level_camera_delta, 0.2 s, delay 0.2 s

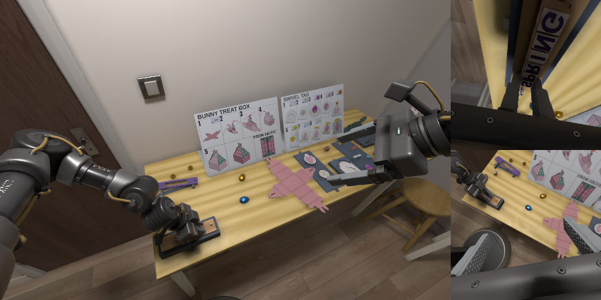R 240 278 259, -47 79 40, 48 -15 86, 110. L -89 663 270, 44 88 18, -38 0 93, 18. Base. Camera 723, 0 70 71, 100 0 0

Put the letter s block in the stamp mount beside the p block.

R500500500 L500502500500500500511 B500500500
